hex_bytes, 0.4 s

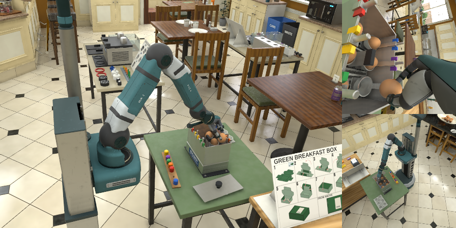R 292 832 1231, 53 83 -17, 37 -5 93, 19, tips 15 23 124, 15 69 126, 6 44 63. Base. Camera 1033, 2 51 86, 100 -5 0

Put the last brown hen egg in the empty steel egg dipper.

9887E0A46800800800F65800800800800800800800800800800800800
